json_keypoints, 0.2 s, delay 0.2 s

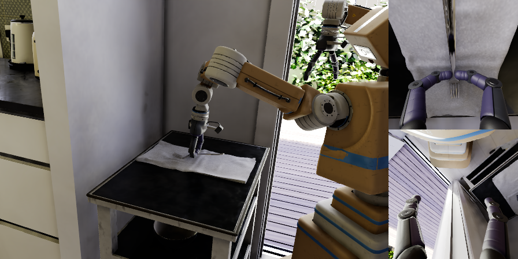R 281 44 989, 0 0 -100, 0 100 0, 126, tips 0 -74 146, 0 74 147. L 365 505 697, 4 4 -100, -72 70 0, 3, tips 0 11 129, 0 -9 131. Camera -581 973 1182, 85 -41 -34, -42 -91 5
{"right": {"points": [280.8, 44.2, 1109.2, 280.8, -28.8, 989.2, 280.7, 117.3, 989.2], "thumb": [0.0, -74.4, 146.1], "index": [0.0, 73.6, 146.7]}, "left": {"points": [360.6, 500.4, 816.6, 357.0, 513.2, 696.8, 373.3, 497.3, 696.8], "thumb": [0.0, 10.7, 129.4], "index": [0.0, -8.7, 130.9]}}

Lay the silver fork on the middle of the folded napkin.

{"right": {"points": [280.4, 44.1, 1109.3, 280.5, -28.9, 989.3, 280.4, 117.2, 989.3]}, "left": {"points": [360.9, 500.5, 804.8, 358.2, 512.2, 685.0, 372.5, 498.2, 685.0], "thumb": [0.0, 8.1, 127.9], "index": [0.0, -5.1, 128.5]}}
